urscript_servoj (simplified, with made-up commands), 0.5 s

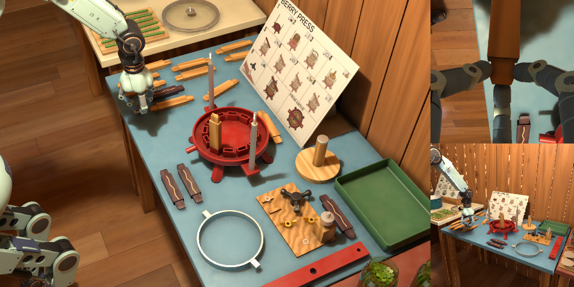R joints 18 29 104 5 37 28, 451 -150 108, 1 0 -100, 65 -76 1, 17, tips 0 -20 146, 15 11 145, -10 6 143. Torso joints 253. Base. Camera -114 -1126 1136, 45 51 -73, 74 -67 -1
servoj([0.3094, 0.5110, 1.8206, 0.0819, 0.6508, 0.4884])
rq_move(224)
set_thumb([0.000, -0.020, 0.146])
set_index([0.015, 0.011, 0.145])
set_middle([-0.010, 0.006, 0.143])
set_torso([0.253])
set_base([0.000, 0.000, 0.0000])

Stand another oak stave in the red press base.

servoj([0.3144, 0.4199, 1.7999, 0.0723, 0.7663, 0.4965])
rq_move(250)
set_thumb([0.000, -0.015, 0.144])
set_index([0.012, 0.004, 0.143])
set_middle([-0.010, 0.005, 0.143])
